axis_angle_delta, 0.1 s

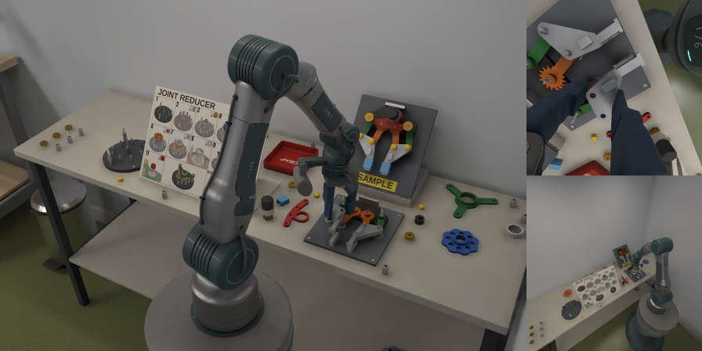R 435 -2 919, -5 5 -100, -80 60 7, 42. Base. Camera -538 -680 1911, 59 56 -59, 66 -75 -5

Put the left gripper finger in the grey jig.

position: 0.0 0.0 -0.4; rotation: -0.77 0.64 -0.02 0.3; gripper: 3.4
base: 0.0 0.0 0.0
